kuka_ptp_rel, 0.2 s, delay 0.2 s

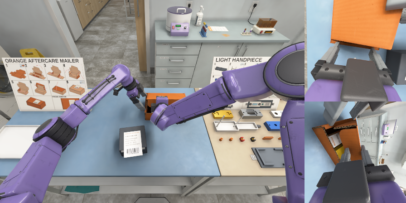R joints 127 6 41 114 -116 -68 59, 563 -41 130, 83 -1 -56, 56 -1 83, 36. L joints 66 19 120 64 -68 -100 -24, 614 52 77, 0 -43 -90, -100 2 -1, 94. Torso joints 776. Base. Head 0 49. Camera 124 1 629, 66 0 -75, 0 -100 0

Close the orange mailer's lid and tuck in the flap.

R: PTP_REL {A1 -0.90, A2 -0.57, A3 -0.41, A4 0.49, A5 -0.83, A6 -1.36, A7 2.03}
R: GRIP(34.7)
L: GRIP(93.9)
